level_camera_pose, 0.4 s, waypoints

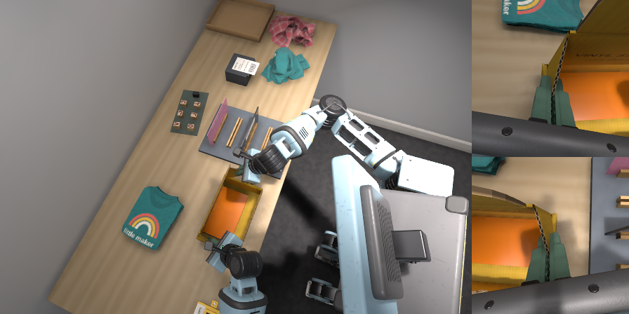R -42 963 354, -53 84 12, 13 -6 99, 2. L -138 965 107, -58 73 36, 57 5 82, 2. Base. Camera 1126, -5 92 39, 100 5 0
R490741339447584512513494599002 L466741277442573536557505582002 B500500500

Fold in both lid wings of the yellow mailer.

R494746334433569526535499594000 L472746277423556531538500593000
